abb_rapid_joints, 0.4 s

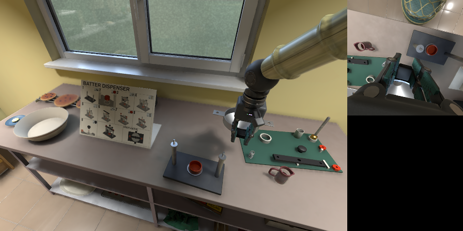R joints 153 9 28 120 -30 -44 45, 599 -57 238, 0 -1 -100, 1 100 -1, 31. Torso joints 604. Base. Camera 131 29 663, 73 26 -63, 34 -94 0
MoveAbsJ [153.0,9.2,27.7,119.6,-29.7,-43.7,44.6], vmax, fine, tool0;
g_MoveTo 30.7;
Set_torso [603.6];
Set_base [0.0,0.0,0.0];

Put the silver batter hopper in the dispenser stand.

MoveAbsJ [156.6,4.9,34.9,124.6,-25.8,-41.5,51.1], vmax, fine, tool0;
g_MoveTo 0.1;
